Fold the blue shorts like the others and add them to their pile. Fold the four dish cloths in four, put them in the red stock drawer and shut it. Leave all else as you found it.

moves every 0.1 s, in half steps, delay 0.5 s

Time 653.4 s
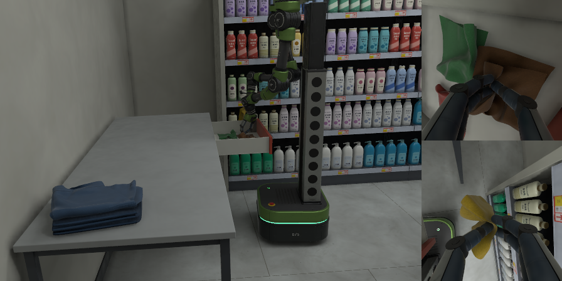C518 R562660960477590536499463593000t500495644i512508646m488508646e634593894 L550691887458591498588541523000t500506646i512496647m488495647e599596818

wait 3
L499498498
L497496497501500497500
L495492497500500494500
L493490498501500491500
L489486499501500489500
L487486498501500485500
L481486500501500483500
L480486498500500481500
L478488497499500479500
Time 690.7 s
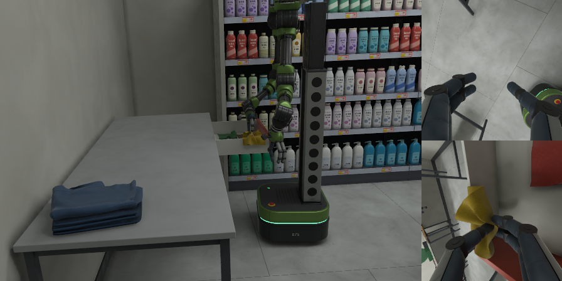C518 R558675821501578438494562578000t500496644i512508646m488508645e615598914 L574667681500597477461521589053t500536646i512465647m488465647e598586760

R504536537513502502500
R504534537513502502500
R504532537513500502500
R503526535513500500500
R504520530511500501500
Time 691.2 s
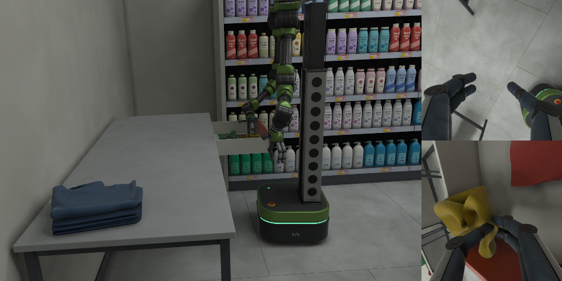C518 R558683828501582443494557582000t500496644i512508646m488508646e615598914 L574667681500597477461521589053t500536646i512465647m488465647e598586760

R503516527509500501500
R503512520507500502500
R501508516506500500500
hold
R502502506
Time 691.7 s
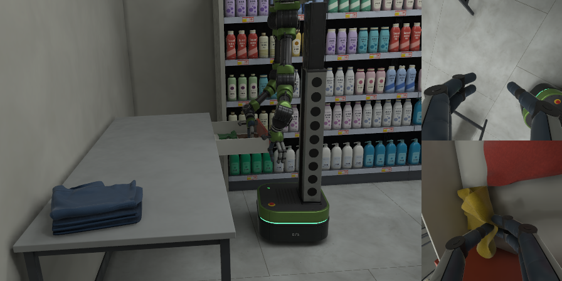C518 R559690835500587451494549587000t500496644i512508646m488508646e616598915 L574667681500597477461521589053t500536646i512465647m488465647e598586760

hold
hold
hold
hold
R503500503
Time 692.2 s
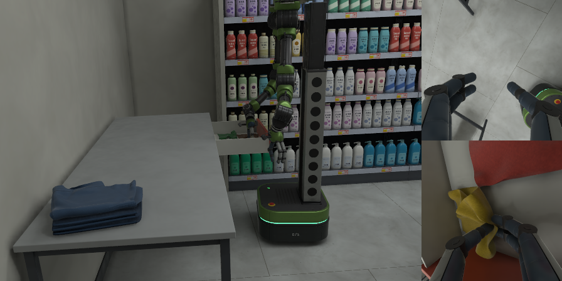C518 R559692838500589455494545589000t500496644i512508646m488508646e616597915 L574667681500597477461521589053t500536646i512465647m488465647e598586760

R504500505
R506502506
R509504508503500501500
R509504508
R509504508t500525484i500479489
R506502504502500499500t500518489i500484492m500485493
R505502503502500499500t500504497i500495497m500496498
R503500503503500501500t500491501i500505500m500505501
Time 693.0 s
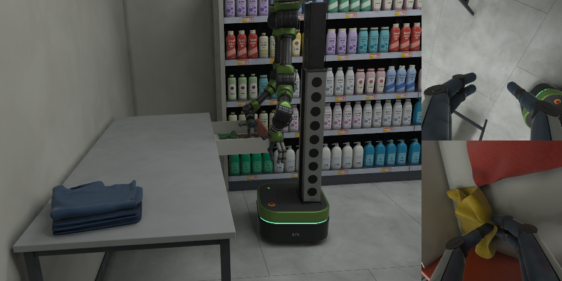C518 R559692839499589455494545589000t500496644i512508646m488508646e617597915 L574667681500597477461521589053t500536646i512465647m488465647e598586760

R501500504504500501500
R502498506t500486502i500510500m500510501
R500498506t500492502i500506501m500505501
R501496508503500501500t500492500i500507500m500507500
R499496509504500501500t500496500
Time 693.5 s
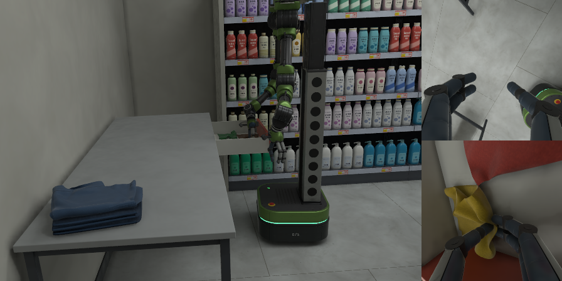C518 R560693840499590457494543590000t500494644i512509646m488508645e618597916 L574667681500597477461521589053t500536646i512465647m488465647e598586760

R501496508t500495500i500506500m500506500
R501496510
R501496510504500501500t500495500i500506500m500506500
R501496510i500504500m500504500
R501496508t500494500i500506500m500506500
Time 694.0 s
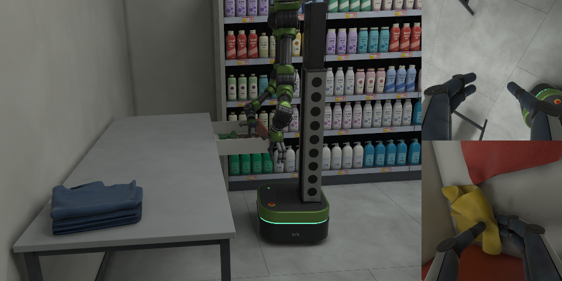C518 R560693841499591459493541591020t500480645i512518646m488518646e619597916 L574667681500597477461521589053t500536646i512465647m488465647e598586760

R501496510502500499500
R500496513502500499500
R501496516
R502494518
R500492519
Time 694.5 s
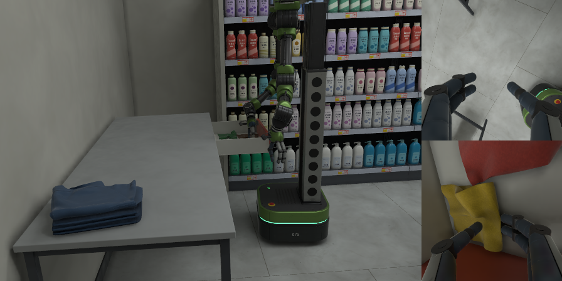C518 R560692843499592462493538592033t500474646i512525646m488525647e620597917 L574667681500597477461521589053t500536646i512465647m488465647e598586760

R499490517
R500490513
R501492508
hold
hold
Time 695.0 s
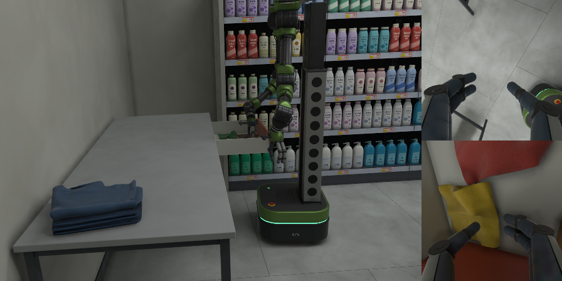C518 R560691846499593462494538592039t500471646i512528647m488528647e621597918 L574667681500597477461521589053t500536646i512465647m488465647e598586760

hold
R500492500503500501500t500501500m500499500
R499486498504500501500t500503500i500497500m500497500
R497476492509500501500t500506498i500496499m500496499
R494470489511500501500t500503500i500497500m500497500
R490466482513500502500t500504500i500495500m500496500
